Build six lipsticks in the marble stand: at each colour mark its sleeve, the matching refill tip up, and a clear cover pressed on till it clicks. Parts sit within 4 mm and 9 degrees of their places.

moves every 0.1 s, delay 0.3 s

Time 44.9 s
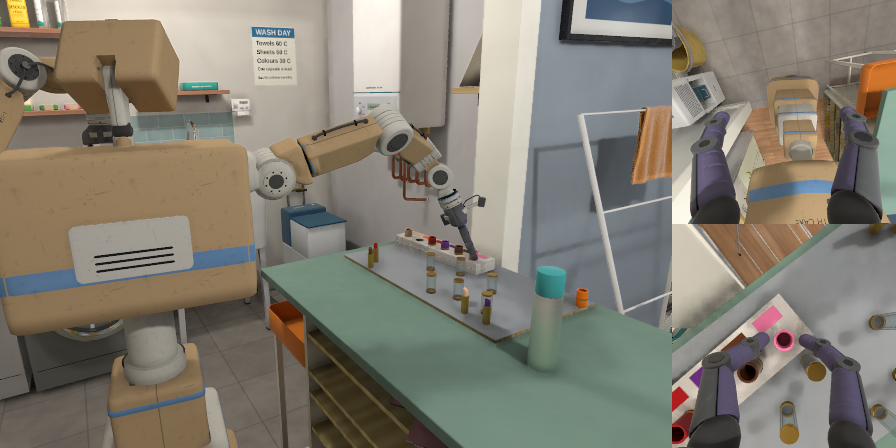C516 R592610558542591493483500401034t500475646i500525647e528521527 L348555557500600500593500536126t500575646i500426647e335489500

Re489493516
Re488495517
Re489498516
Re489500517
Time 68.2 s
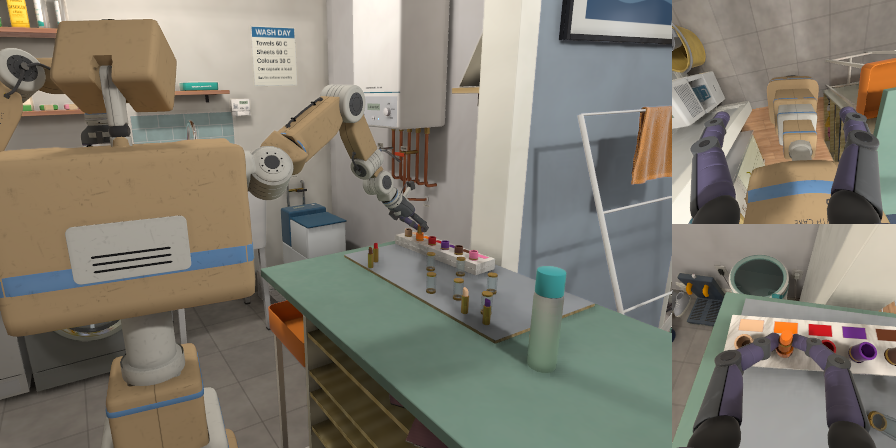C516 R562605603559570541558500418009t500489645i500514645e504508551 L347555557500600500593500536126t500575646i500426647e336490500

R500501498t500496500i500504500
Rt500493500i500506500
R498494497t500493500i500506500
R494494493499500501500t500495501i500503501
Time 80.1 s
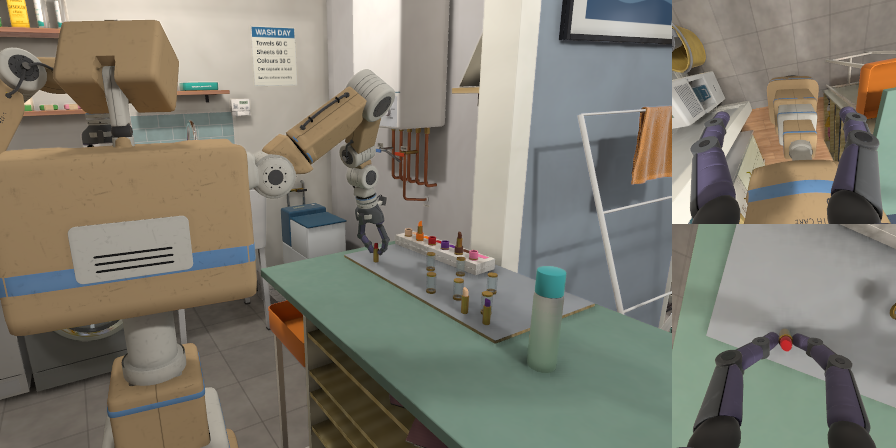C516 R526613578516597520577500436013t500487647i500517647e519503527 L347555557500600500593500536126t500575646i500426647e335489500

Rt500508497
R501498499t500510496i500484494
R506494500t500517492i500475488
R512489503500499500500t500521489i500469484
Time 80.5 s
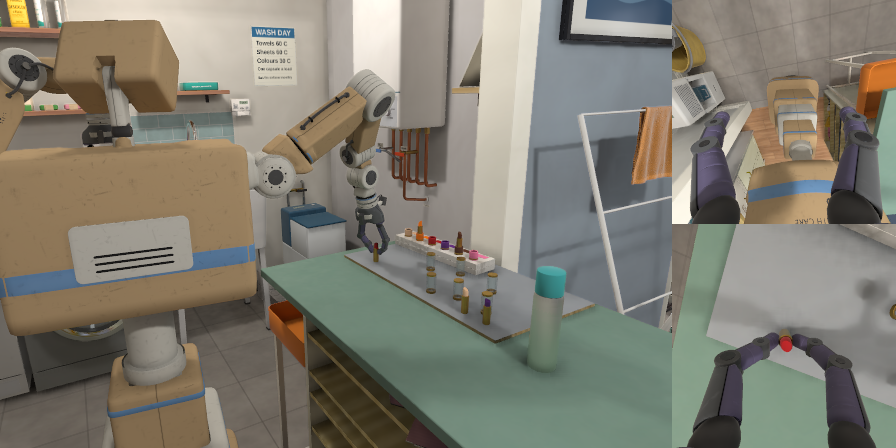C516 R526613578516597520577500436011t500487645i500516646e519503527 L348555557500600500593500536126t500575646i500426647e335489500

R523481507500498500500
R535474510501498499500
R542470512501498500500
R545470513500497500500
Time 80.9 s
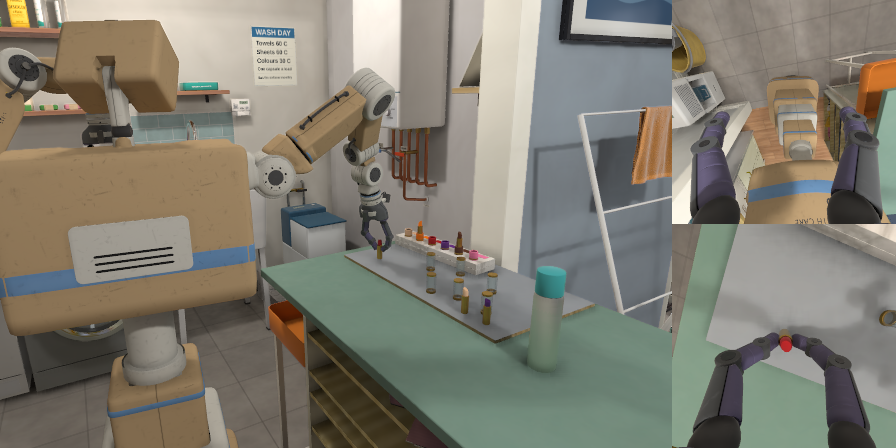C516 R532609580516597520578500437010t500488645i500515646e518502526 L347555557500600500593500536126t500575646i500426647e335489500

R546475514500497499500
R546482514500497499500
R543492513
R539499511501498500500
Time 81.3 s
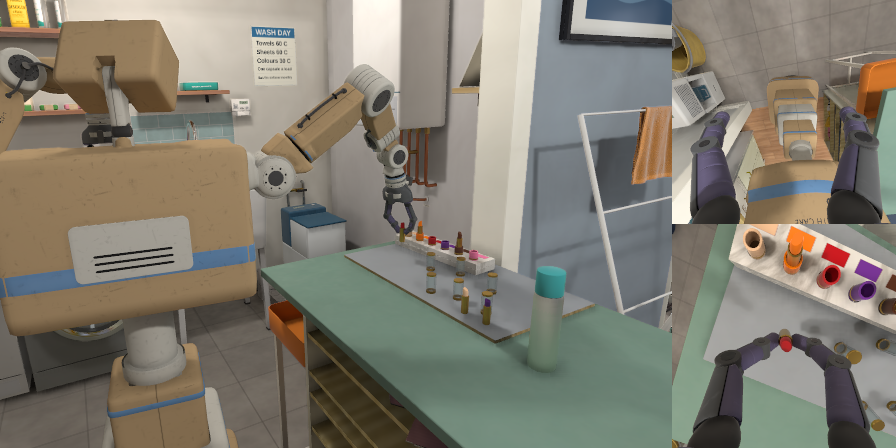C516 R551598586515597521580500440010t500488645i500515646e518501526 L348555557500600500593500536126t500575646i500426647e335489500

R528502507501498499500
R518502504
R508501501
hold
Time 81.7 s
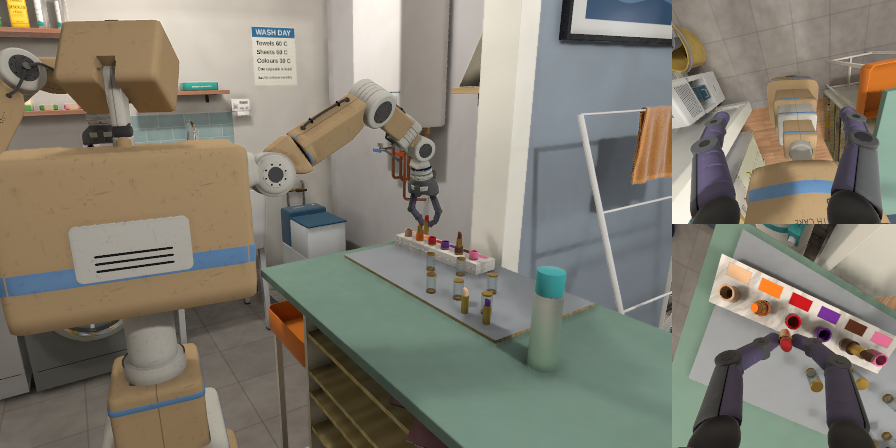C516 R567597591514597521582501443010t500488645i500515646e520510533 L348555557500600500593500536126t500575646i500426647e335489500

hold
hold
hold
hold
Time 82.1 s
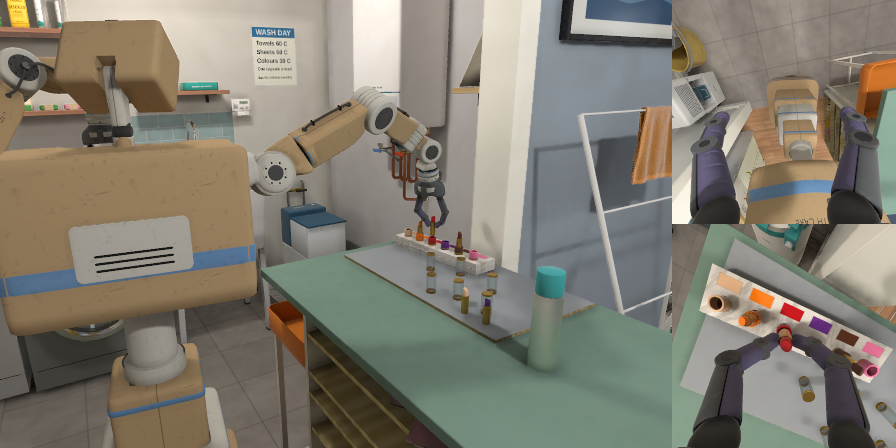C516 R570598591515597521582500443010t500488645i500515646e520511534 L347555557500600500593500536126t500575646i500426647e335489500

hold
R498498499
hold
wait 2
R499499498
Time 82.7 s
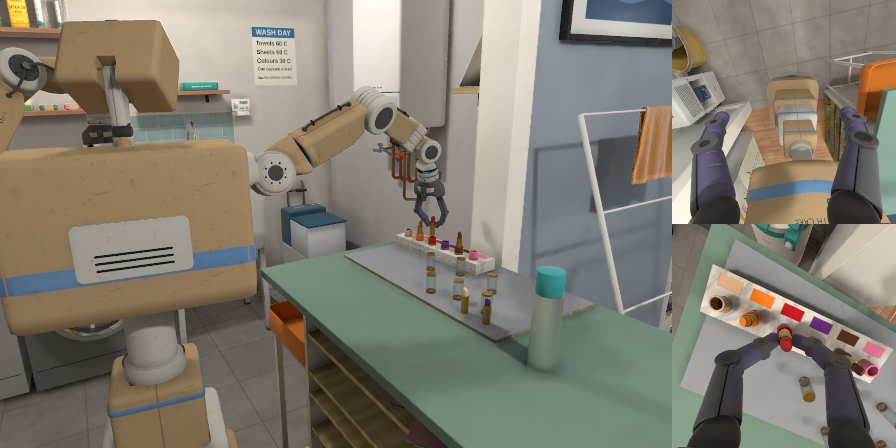C516 R570598592515597521582500443010t500488645i500515646e520511534 L347555557500600500593500536126t500575646i500426647e335489500

R499500497
R499502497
R499503498
R500503498
R500503498
R499503498
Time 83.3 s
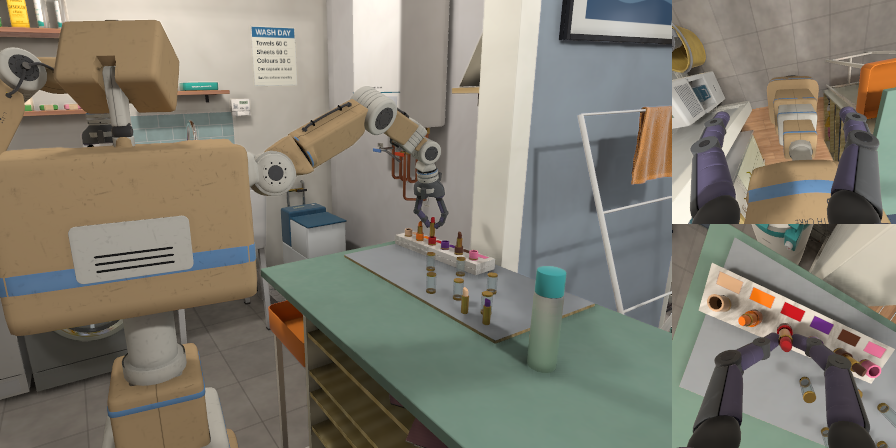C516 R570599591515597521582500443010t500488645i500515646e521512534 L347555557500600500593500536126t500575646i500426647e335489500

R499504498
R499505498
R499507498
R499508498
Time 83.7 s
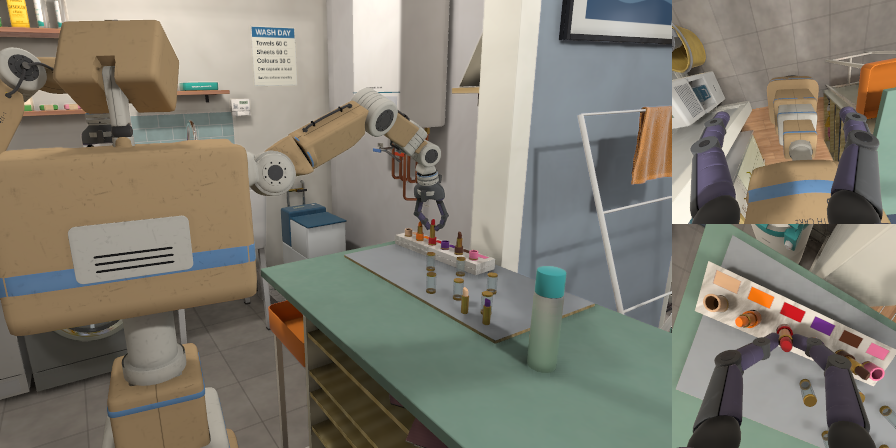C516 R570601591515596521582500443010t500488645i500515646e521513534 L347555557500600500593500536126t500575646i500426647e335489500

R499508498
R498509497
R498511497
R499512497
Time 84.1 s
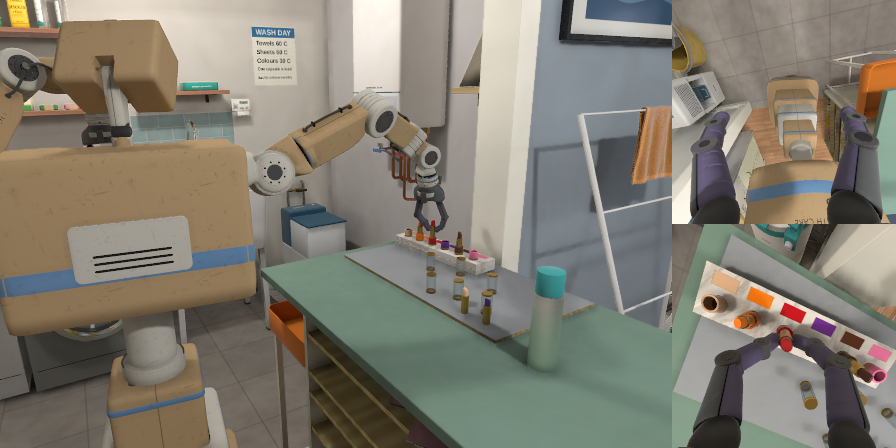C516 R570602592515596522582500443009t500489645i500515646e521514535 L347555557500600500593500536126t500575646i500426647e335490500

R499512497
R499511497
hold
hold
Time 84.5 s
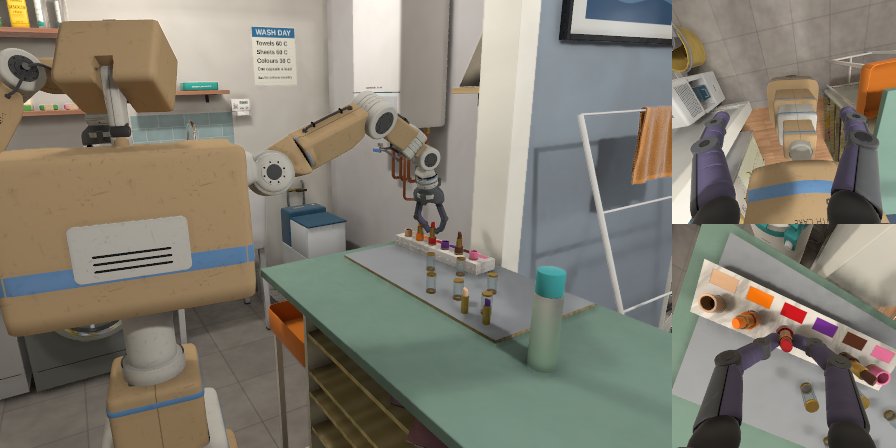C516 R570603591516596522582500443009t500489645i500515645e522515535 L347555557500600500593500536126t500575646i500426647e336490500

hold
R498509497
R498510497
hold
R499508497
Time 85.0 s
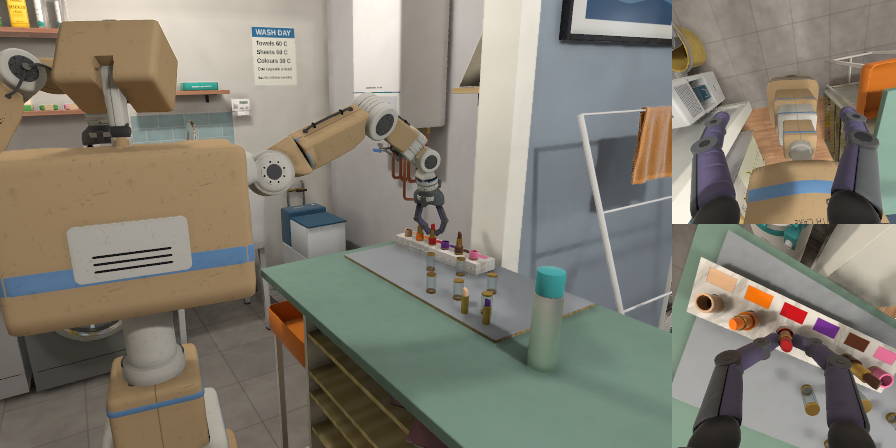C516 R570604592516596522582500443009t500489645i500515645e522516535 L347555557500600500593500536126t500575646i500426647e336490500

hold
hold
R499504497t500511496i500484494
R499501497t500500501i500499500
Rt500498500i500502500
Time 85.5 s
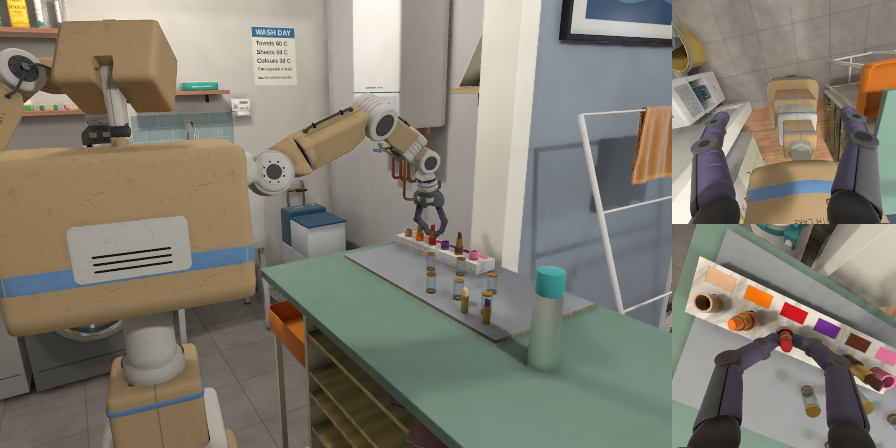C516 R570605592516596522582500443009t500489645i500515645e522516535 L347555557500600500593500536126t500575646i500426647e336490500

R498501497t500496499i500503500
R498498498t500493499i500505500
R498494498t500492500i500506500
R498488498t500495501i500503501
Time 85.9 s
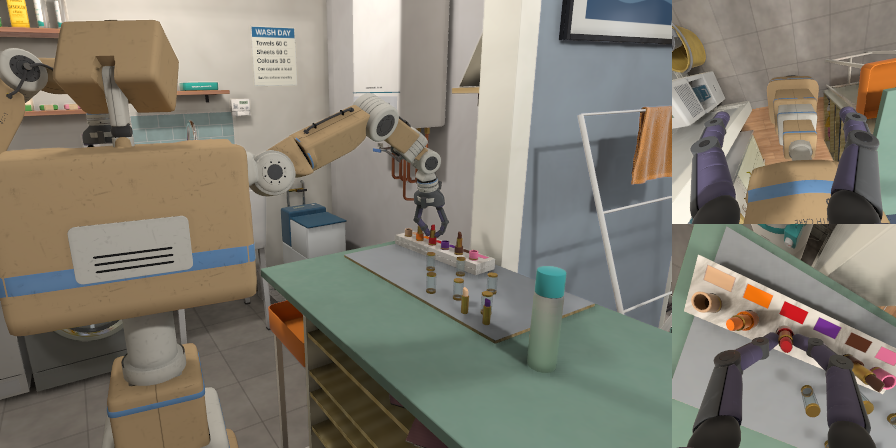C516 R570606591515597521582500443015t500486645i500517646e522516535 L348555557500600500593500536126t500575646i500426647e335490500

R499481498
R500472497
R501467495
R507472489501502499500
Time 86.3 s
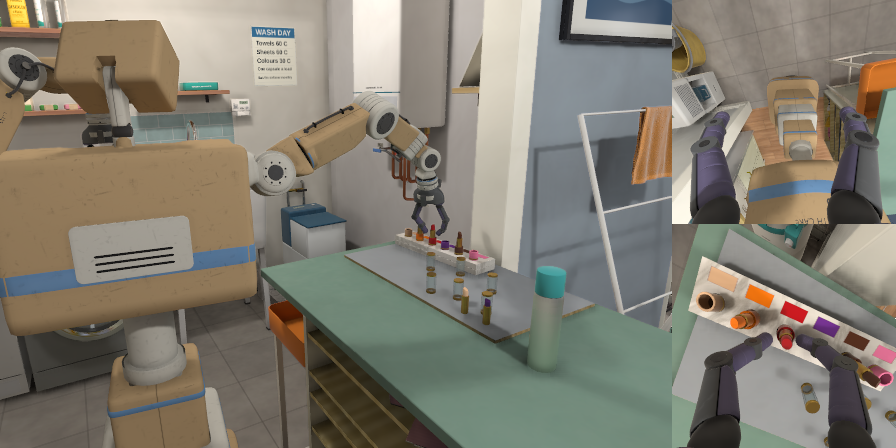C516 R570602591515597521582500443027t500478646i500522646e521513534 L347555557500600500593500536126t500575646i500426647e335489500

R514484481502504497500
R521493472504506495500
R527497464505508494500
R530498460505509494500
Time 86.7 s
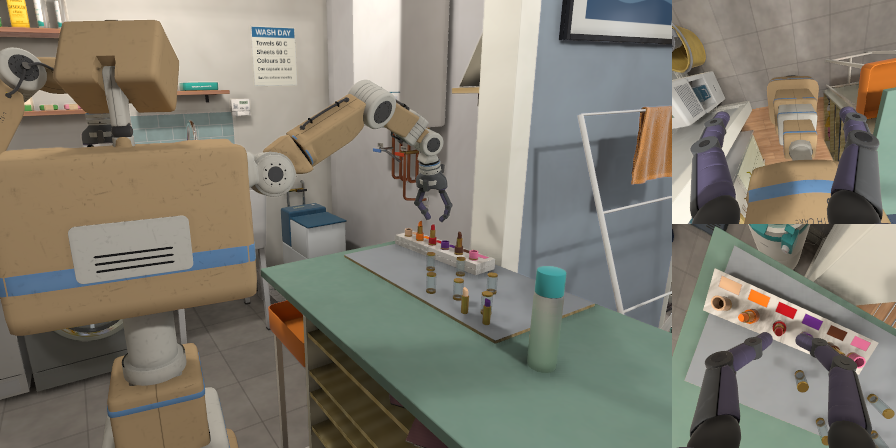C516 R573591587518596522580499440026t500478646i500521647e520507530 L347555557500600500593500536126t500575646i500426647e335489500

R530498459505509494500
R530499460505509494500
R531499460504510493500
R531499460504510493500e508505476
